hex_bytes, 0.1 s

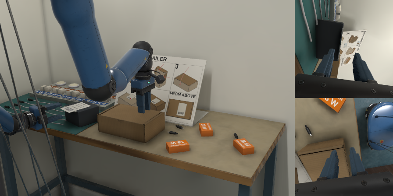R -29 519 1369, 0 100 0, -53 0 -85, 28. L -404 584 1541, 72 1 69, 2 -100 -2, 44. Base. Camera 670, -1 33 94, 100 3 0

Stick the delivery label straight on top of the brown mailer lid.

800800800800800800B3580A7ED7FE800800800876800800800
